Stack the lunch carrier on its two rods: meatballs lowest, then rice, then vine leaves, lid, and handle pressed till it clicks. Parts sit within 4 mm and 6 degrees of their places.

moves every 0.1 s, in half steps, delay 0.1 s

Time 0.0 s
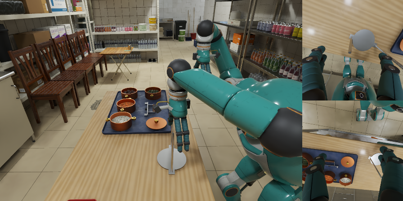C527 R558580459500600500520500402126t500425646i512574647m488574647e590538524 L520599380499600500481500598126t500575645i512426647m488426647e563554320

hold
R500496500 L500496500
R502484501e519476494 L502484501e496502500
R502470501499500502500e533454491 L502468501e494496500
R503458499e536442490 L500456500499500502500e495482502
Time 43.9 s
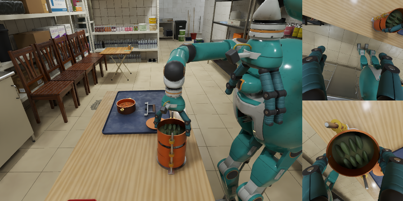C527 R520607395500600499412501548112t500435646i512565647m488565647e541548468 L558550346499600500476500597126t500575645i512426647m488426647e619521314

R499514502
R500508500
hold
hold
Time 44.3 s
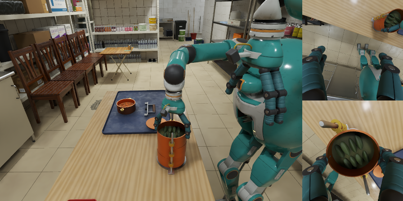C527 R520610395500600499412500548112t500435646i512565647m488565647e541550468 L558550346499600500476500597126t500575645i512426647m488426647e619521314

R500502500t500518502i500487502m500486502
Rt500506501i500496501m500495501
Rt500499500i500501500m500501500
R499498502t500498500i500502500m500502500
R499482502t500497500i500503500m500503500
R500466500t500497501i500504501m500504501
R500454500t500493500i500505500m500505500
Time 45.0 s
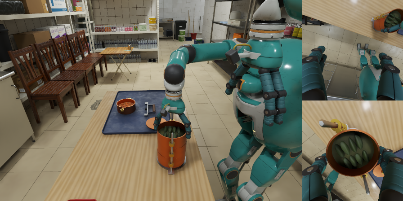C527 R520609395500600499412500548118t500432646i512568647m488568647e541549468 L558550346499600500476500597126t500575645i512426647m488426647e619521314

R500456500i500504500m500504500
R500470500
hold
Ri500501500
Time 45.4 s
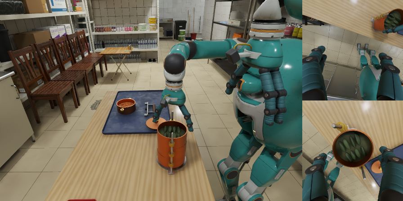C527 R520600395500600499412500548126t500425646i512573647m488573647e541545468 L558550346499600500476500597126t500575645i512426647m488426647e619521314

hold
R501496498t500504500i500496500m500496500
R501484498t500512500i500488500m500488500
R500468500
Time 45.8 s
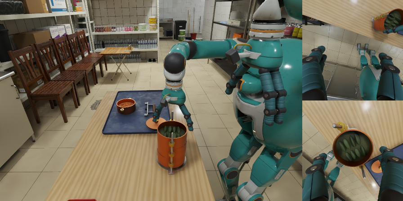C527 R520600395500600499412500548126t500427646i512571647m488571647e541545468 L558550346499600500476500597126t500575645i512426647m488426647e619521314

R498450506t500510499i500490499m500490499
R499442515t500507499i500490499m500490499
R495450535500502500500t500506500i500489500m500489500
R488468560t500506500i500488500m500488500
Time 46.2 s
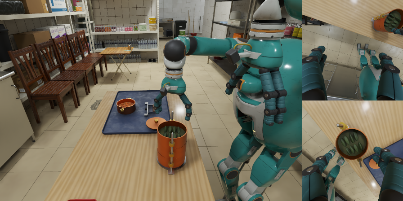C527 R520589397500600499412500548099t500440645i512557646m488556647e542540469 L558550346499600500476500597126t500575645i512426647m488426647e619521314

R482488581500502500500t500506500i500487500m500488500
R481500595501504498500t500507500i500488500m500488500
R481506602t500508500i500488500m500488500
R480506604501504498500t500509500i500488500m500488500
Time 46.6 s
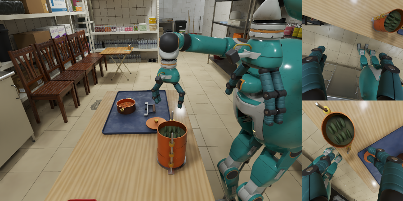C527 R516587416500600499414500550078t500448646i512543647m488543647e538538485 L558550346499600500476500597126t500575645i512426647m488426647e619521314

R479512601503504499500t500509500i500488500m500488500
R480520599503504499500t500509500i500488500m500488500
R481536591t500509500i500490500m500490500
R483554584500502500500t500511500i500495500m500495500
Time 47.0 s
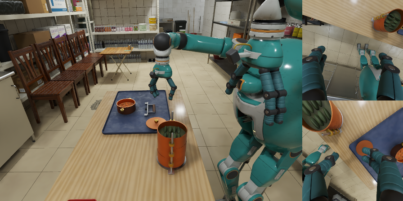C527 R511590437500600500415500553053t500458646i512529647m488529647e537540506 L558550346499600500476500597126t500575645i512426647m488426647e619521314

R486574572500504500500t500512500i500496500m500496500
R486584559t500512500
R488590549t500502499i500496499m500496499
R489588545502502501500t500508498i500492498m500492498
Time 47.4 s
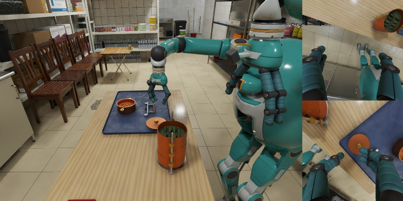C527 R508606452500600499416500554035t500471646i512524647m488524647e539547520 L558550346499600500476500597126t500575645i512426647m488426647e619521314

R492576538t500503500i500499500m500498500
R495564530t500510498i500495499m500495499
R496546522t500501501i500504501m500504501
R497530514
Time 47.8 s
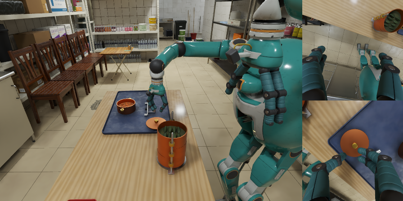C527 R506622460500600500416500555024t500478644i512519646m488519646e540555526 L558550346499600500476500597126t500575645i512426647m488426647e619521314

R498514506
hold
Rt500499500
R500500500
R500502500
R498512499
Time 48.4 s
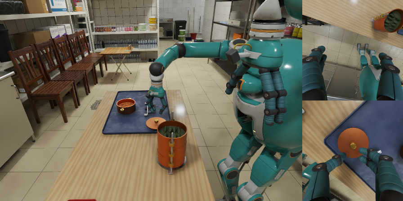C527 R506625461500600500416500555030t500476645i512523646m488523646e541557527 L558550346499600500476500597126t500575645i512426647m488426647e619521314

R495526496
R495538496
R496544499
R498542499
